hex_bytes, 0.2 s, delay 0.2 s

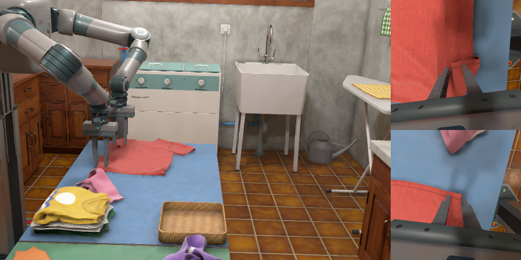R -350 665 1661, 0 100 0, -100 0 7, 29. L -317 658 1914, -1 100 1, -100 -1 0, 36. Base. Camera 1476, 1 30 95, 100 -3 0

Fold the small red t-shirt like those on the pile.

800800800800800800C5A7FF8067FD800800800B7E800800800
